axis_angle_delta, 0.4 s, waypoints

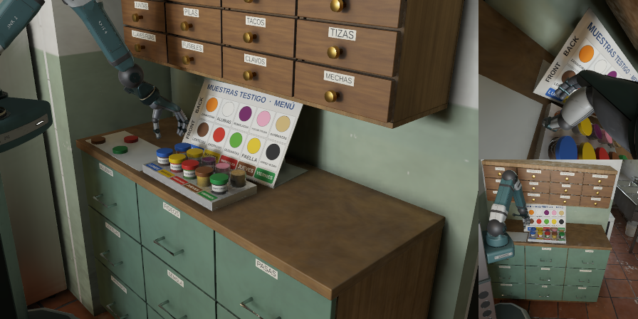R 424 388 947, 1 0 -100, 70 71 1, 57, tips 15 10 124, 21 83 125, 4 83 126. Base. Camera 1117 -1047 1500, -28 88 -38, 95 30 0

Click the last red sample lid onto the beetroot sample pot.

position: -13.4 7.8 -3.3; rotation: -0.01 0.01 1.00 16.6; thumb: 0.0 -0.1 0.0; index: 0.0 0.1 0.0; middle: 0.0 0.0 0.0
base: 0.0 0.0 0.0
